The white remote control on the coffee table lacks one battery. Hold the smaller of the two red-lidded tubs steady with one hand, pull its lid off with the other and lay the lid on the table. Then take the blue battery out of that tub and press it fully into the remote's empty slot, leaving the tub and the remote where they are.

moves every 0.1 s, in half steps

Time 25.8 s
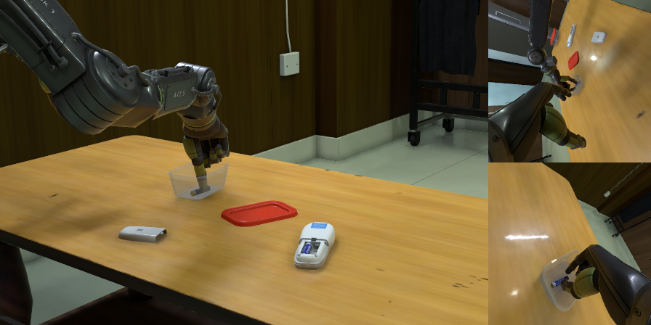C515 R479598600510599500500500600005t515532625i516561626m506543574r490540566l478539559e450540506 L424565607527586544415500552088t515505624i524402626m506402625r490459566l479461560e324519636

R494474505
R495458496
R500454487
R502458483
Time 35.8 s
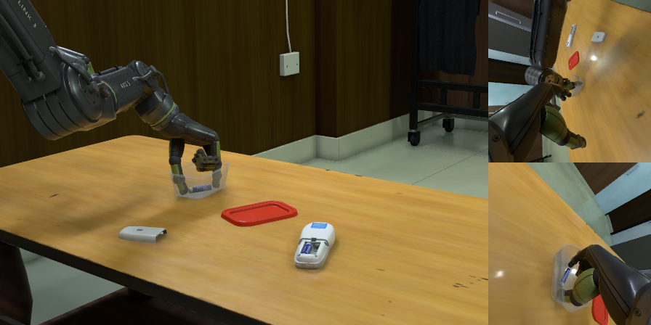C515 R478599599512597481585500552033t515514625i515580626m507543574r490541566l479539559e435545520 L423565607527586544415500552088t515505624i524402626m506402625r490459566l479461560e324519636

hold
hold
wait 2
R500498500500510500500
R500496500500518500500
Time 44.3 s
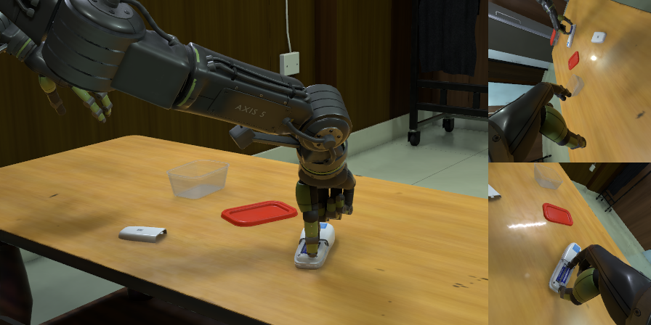C515 R522595513499600498516502599025t516519624i515574625m507545567r490541559l479540554e459518461 L424565607527586544415500552088t515505624i524402626m506402625r490459566l478461560e324519636

hold
hold
hold
R497496499t500504500i500496500
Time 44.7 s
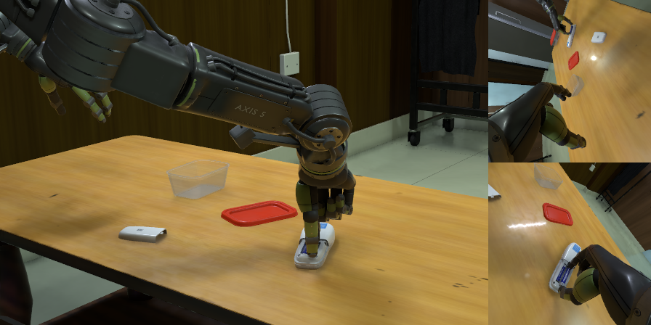C515 R522595513499600498516502599025t516519624i515574625m507545567r490541559l479540554e459518461 L424565607527586544415500552088t515505624i524402626m506402625r490459566l479461560e324519636

R496496497t500501500i500499500
R498494496t500499500i500501500
R500490496t500497500i500503500
R499486498t500495500i500505500
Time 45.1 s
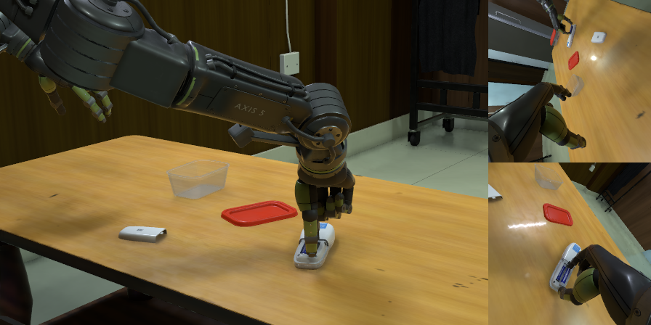C515 R522594512499600498516502599028t515518624i515576625m507545567r490541559l479540554e459518460 L424565607527586544415500552088t515505624i524402626m506402625r490459566l479461560e324519636

R499486503t500484500i500516500m500499503r500500502l500500502
R500488504t500486500i500514500m500499505r500498503l500500503
R501490506502502499500m500500505r500498504l500500503
R502494508502504499500m500500504
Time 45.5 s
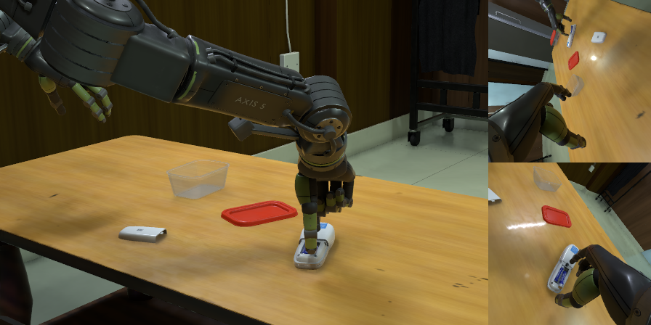C515 R522592513500600498516502599049t515503624i515591626m507544571r490540562l478540557e459516459 L424565607527586544415500552088t515505624i524402626m506402625r490459566l479461560e324519636

R501496511502506499500r500500502l500500502
R500498513502506499500r500500502
R501498511502506499500
R501498511502506499500r500501502l501499501
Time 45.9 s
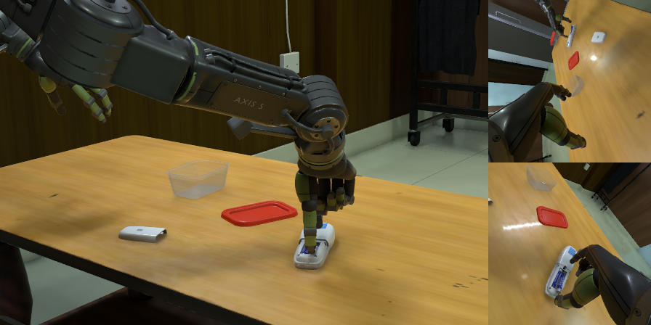C515 R523592515500600500521500598050t515502624i515591626m507544574r490539565l478540558e459517459 L424565607527586544415500552088t515505624i524402626m506402625r490459566l479461560e324519636

R500498509
R500498504500502500500
hold
hold
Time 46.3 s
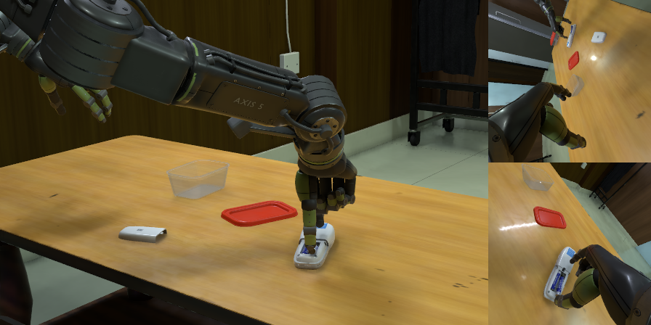C515 R523592516500600500523500597050t515502624i515591626m507544574r490540566l479539559e459517460 L424565607527586544415500552088t515505624i524402626m506402625r490459566l479461560e324519636

R500500500498500501500
R500506500494500501500
R500510500494500501500
R498508501496500500500
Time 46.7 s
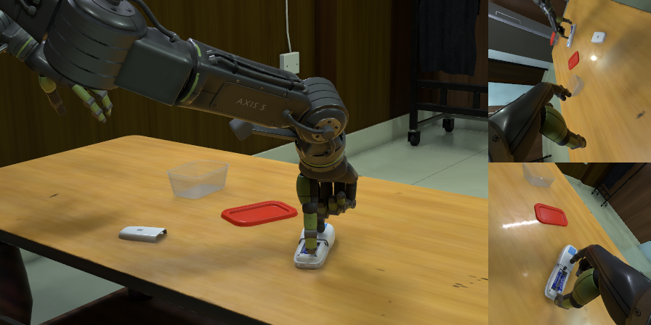C515 R523594516499600497523503597050t515502624i515591626m507544574r490540566l479539559e460518461 L424565607527586544415500552088t515505624i524402626m506402625r490459566l478461560e324519636

R498506501
R498504501498498501500
hold
R497506499498500501500
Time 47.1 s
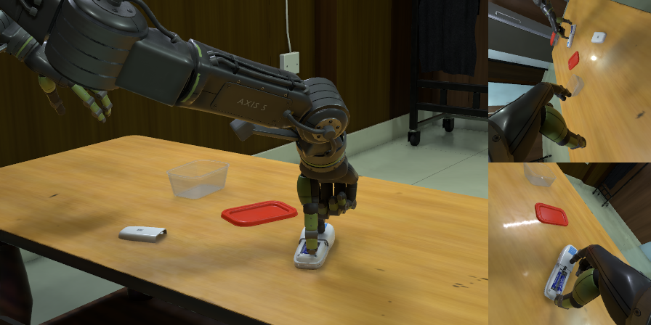C515 R524594516499600496522504597050t515502624i515591626m507544574r490540566l479539559e460518462 L423565607527586544415500552088t515505624i524402626m506402625r490459566l478461560e324519636

hold
Ri500501500
Rt500505500i500496500
hold
R496506502t500505500i500495500
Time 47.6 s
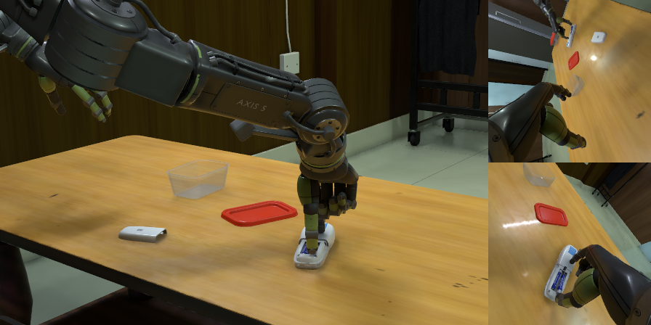C515 R524594516499600497522503597046t515506624i515590625m507544574r490540566l479539559e460518462 L423565607527586544415500552088t515505624i524402626m506402625r490459566l479461560e324519636

R497506504498500501500t500501500i500498500
R497506504500500500500t500506500i500493500r500500499
Rt500508500i500492500m500500498r500500497l500500498
R499506503m500500497
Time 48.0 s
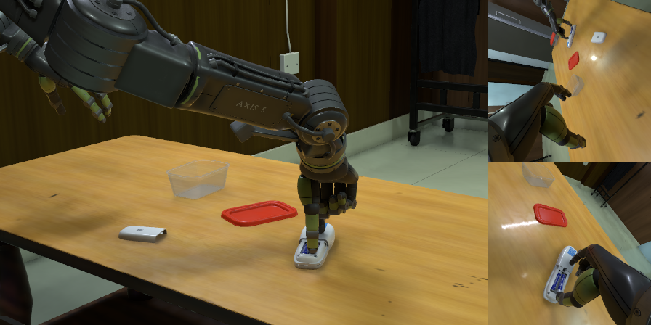C515 R524594517500600498523502597042t515508624i515586625m507544572r490540564l479539558e460519463 L423565607527586544415500552088t515505624i524402626m506402625r490459566l479461560e324519636

R498506501500500500500t500508500i500492500m500500497r500500497l500500497
Rt499501500i500500501m500500503r500500502l500500502
R496508500502500499500r500500502l500500502
R496508502504500500500
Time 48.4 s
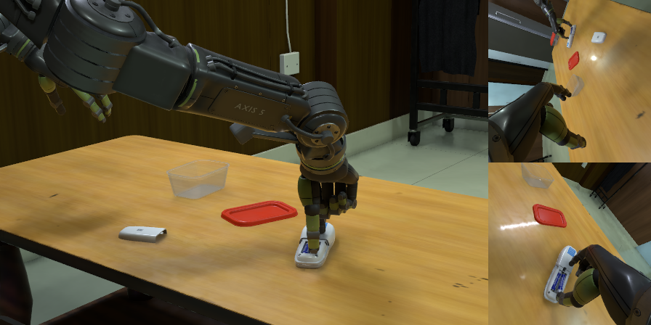C515 R524594517500600500523500597041t514508624i515584626m507543574r490540565l479539559e459519463 L423565607527586544415500552088t515505624i524402626m506402625r490459566l479461560e324519636

Rt500501500r500500501l500500501
R496508500502500499500t501502500i501502500
R496508500
Ri501502499
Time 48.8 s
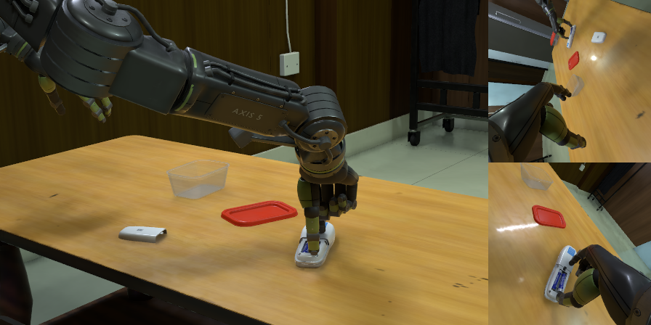C515 R524595517501600503523497597042t515508624i515585625m507544575r490540566l479539560e458520462 L423565607527586544415500552088t515505624i524402626m506402625r490459566l478461560e324519636

hold
Rt501503500
hold
R496506500501500502500
R496506500503500501500i500499501
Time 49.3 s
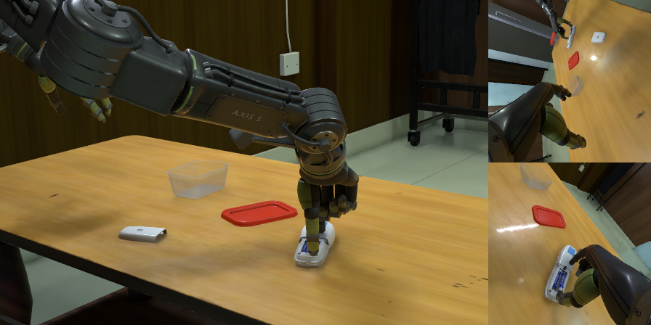C515 R524595517501600504523496597042t515508624i515586625m507544575r490540566l479539560e458520462 L423565607527586544415500552088t515505624i524402626m506402625r490459566l479461560e324519636

R496506500504498498500
R496504500504498498500
R496502500504500500500t500503500
R495498498504500500500t500504500i500498500
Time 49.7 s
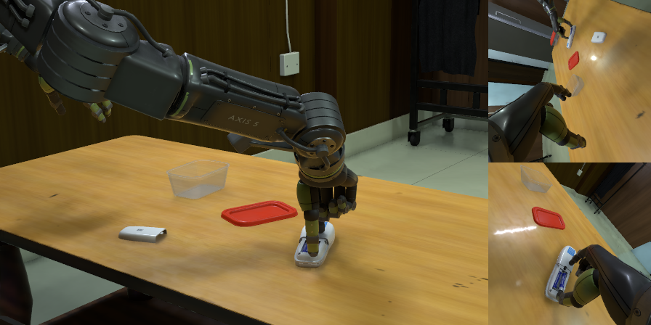C515 R524595517502600507523493597040t515509624i515585626m507544575r490540566l479539560e457521462 L423565607527586544415500552088t515505624i524402626m506402625r490459566l478461560e324519636

R494494497504500500500t500501501i500499500
R495490496504500500500
R499486498
R500484504502500499500t500499500
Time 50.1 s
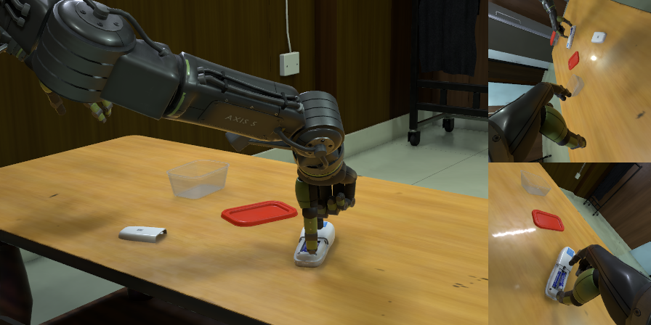C515 R523593517502600509522490597039t515510625i515584626m507544575r490540566l479539560e456521460 L424565607527586544415500552088t515505624i524402626m506402625r490459566l479461560e324519636

R499488512
R502492517
R504496521
R503496519
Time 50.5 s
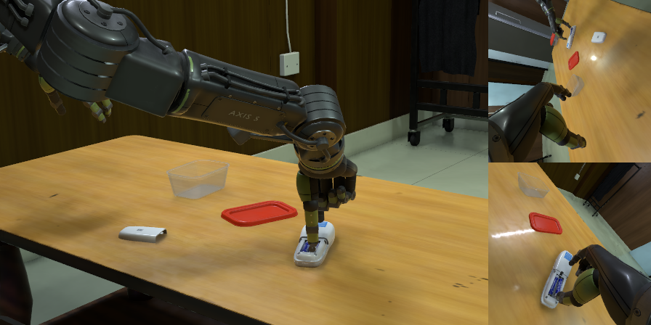C515 R524592520502600510522490597040t515509625i515584626m507544575r490540566l479539560e457521461 L424565607527586544415500552088t515505624i524402626m506402625r490459566l479461560e324519636

R501498511
R500498504502500499500
hold
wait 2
R498496501t501500499
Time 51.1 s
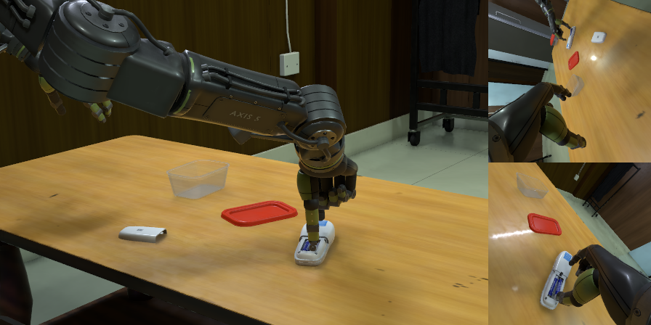C515 R524592521502599510522489597040t515509625i515584626m507544575r490540566l479539560e458521462 L424565607527586544415500552088t515505624i524402626m506402625r490459566l479461560e324519636

R496496502
R498496505
R500498509
R500502509t500500501
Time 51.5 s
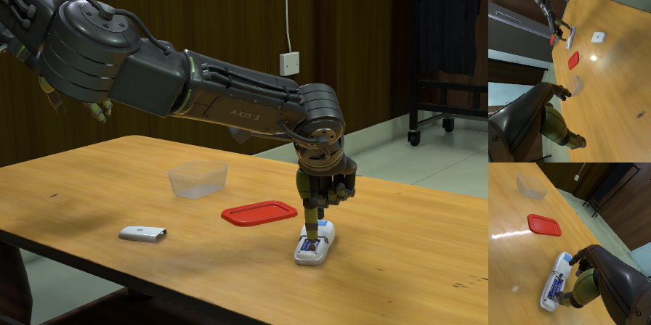C515 R524592522502599510522489597040t516509624i515584626m507544575r490540566l479539560e458521463 L424565607527586544415500552088t515505624i524402626m506402625r490459566l478461560e324519636

R500506504
R499506503
R498512501t499500500
R497514499
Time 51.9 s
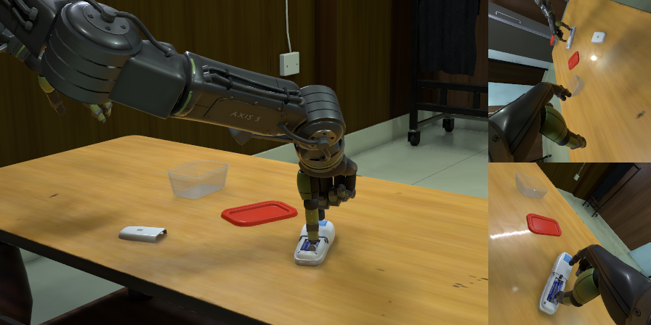C515 R525593523502599510523489597039t515510625i515584626m507544575r490540566l479539560e458522464 L423565607527586544415500552088t515505624i524402626m506402625r490459566l479461560e324519636

R496516500
R496518500
R496520500
R495522498t500497500
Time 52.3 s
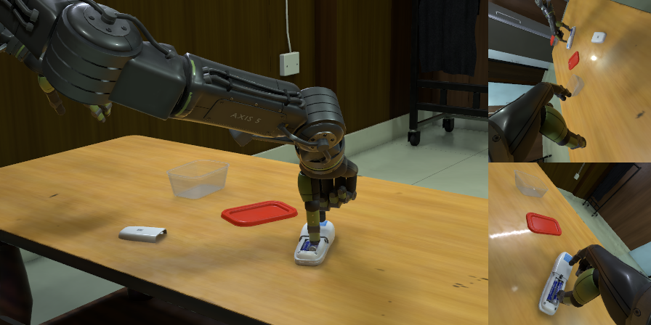C515 R525593524503599510523490597038t515511624i515584626m507544575r490540566l479539560e458522465 L423565607527586544415501552088t515505624i524402626m506402625r490459566l479461560e324519636

Rt500496500
Rt500495500
Rt500493501
R494520497t500492501
hold
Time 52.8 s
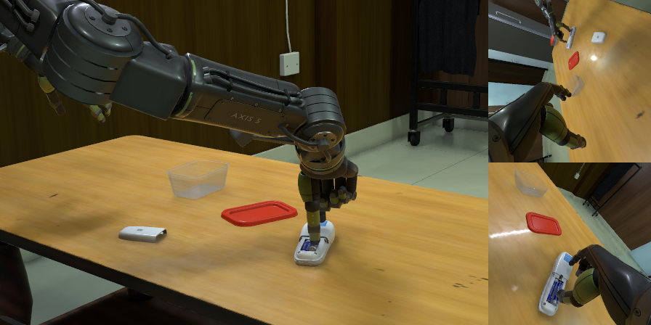C515 R525593524503599510523490597037t515512624i515584626m507544575r490540566l479539560e458523465 L423565607527586544415501552088t515505624i524402626m506402625r490459566l478461560e324519636

Rt500491500
hold
Rt500490500
R493516495t499490500
R493504495t499489500
R494492492504500500500
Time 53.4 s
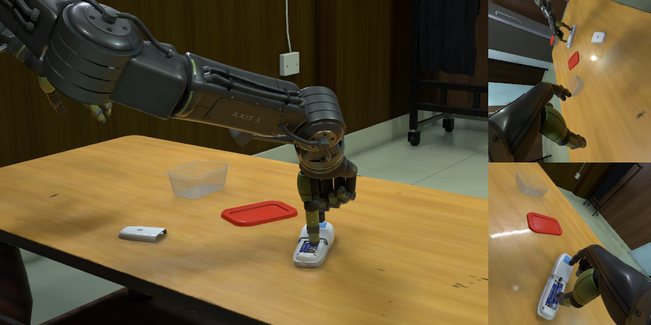C515 R524593523502600509522490597044t514505624i515584626m507544575r490540566l479539560e458522465 L424565607527586544415500552088t515505624i524402626m506402625r490459566l478461560e324519636

R494476489510500497500
R493468474522500495500t501501500
R490474454538502491500t501506501
R488484443545502490500t501507501
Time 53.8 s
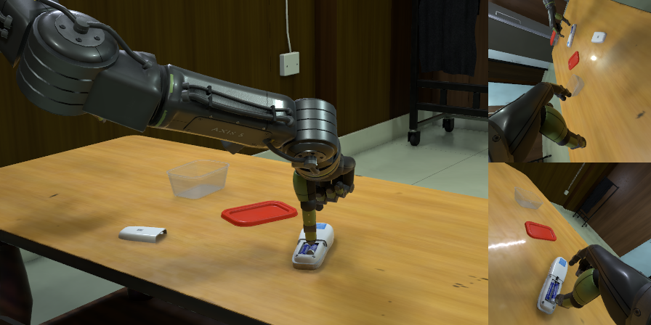C515 R523588516507595530522469593044t515505625i515584626m507544575r490540566l479539560e452524458 L424565607527586544415500552088t515505624i524402626m506402625r490459566l478461560e324519636

R490488446540502491500t500505500
R493492465529500492500
hold
hold
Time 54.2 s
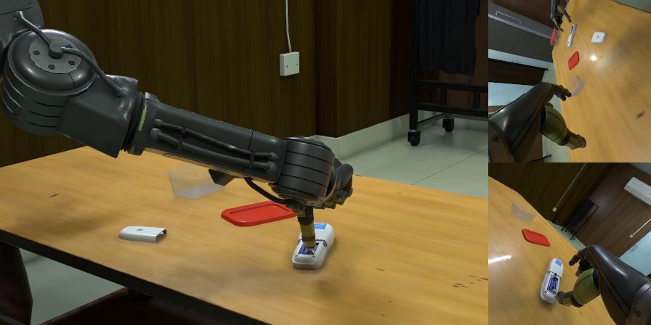C515 R522587511511588546520453586040t515509624i515584626m507544575r490540566l479539560e447529458 L423565607527586544415500552088t515505624i524402626m506402625r490459566l479461560e324519636

hold
hold
Rt505502501i500504500
Rt527516500i501519497m499499515r500499505l500500501
Rt549539488i506537488m497529545r498509535l499500516
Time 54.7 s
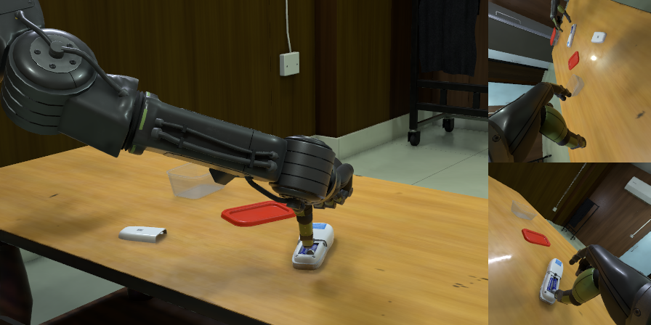C515 R522587511511588546520453586039t525513626i515592625m506542579r490540567l478539560e447528458 L423565607527586544415500552088t515505624i524402626m506402625r490459566l478461560e324519636

Rt548561470i508546478m497582543r494552553l492522540
Rt521570456i509534479m499600511r493596528l483566534
Rt488558461i506516488m501572484r495586498l481579506
Rt484531479i503508492r498546482l486554485
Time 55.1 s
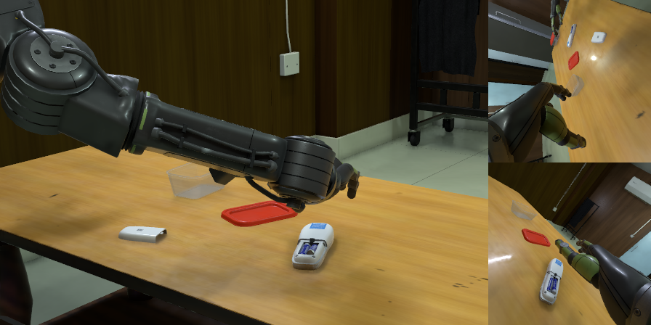C515 R522587511511588546520453586033t570592582i525638603m504641613r483627613l462600601e447528458 L423565607527586544415500552088t515505624i524402626m506402625r490459566l478461560e324519636

Rt491508496i500501500m500506495r500511492l496516490
Rt498493506i494479517m499479512r500493504l499503498
Rt494479512i491445529m499431515r502455516l502485510
Rt483466511i492421521m501405481r505415495l512443510
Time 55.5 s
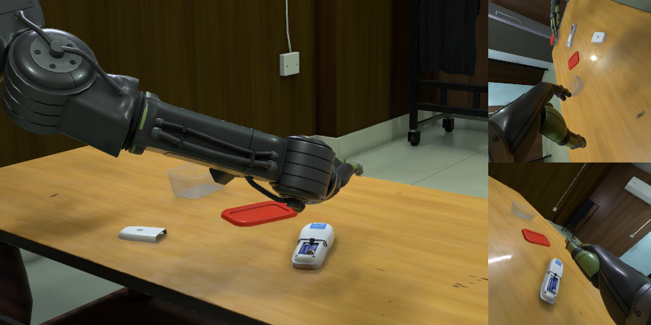C515 R522587511511588546520453586009t557592584i520616620m503616624r483621615l458614593e447528458 L424565607527586544415500552088t515505624i524402626m506402625r490459566l479461560e324519636

Rt470458500i498433505m503427454r507419458l518424480
Rt472465493i501463497m502469456r505455452l515445462
Rt481478493m501494480l509481466
Rt491490498i500499500m500500493l503498486
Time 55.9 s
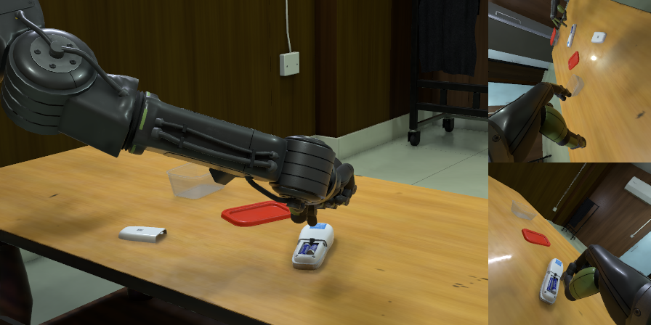C515 R522587511511588546520453586000t528548585i517549625m506543577r490540572l477538567e447528458 L424565607527586544415500552088t515505624i524402626m506402625r490459566l478461560e324519636

Rt494497497r500500494l501499494
R495506496t497499498m500500499l500501496e502498499
R492520488500502500500l500501497e499504503
R493528486t499499498e499508512
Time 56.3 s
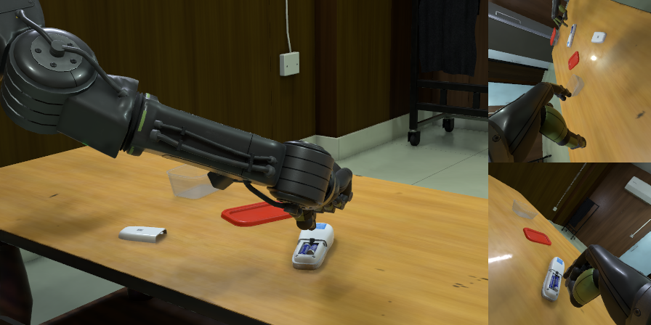C515 R521589510511588546521453586000t521545582i518548625m506544574r490540567l478539560e447529458 L423565607527586544415500552088t515505624i524402626m506402625r490459566l479461560e324519636

R494528489e504510516
R495518496e504506512
R497506499
hold
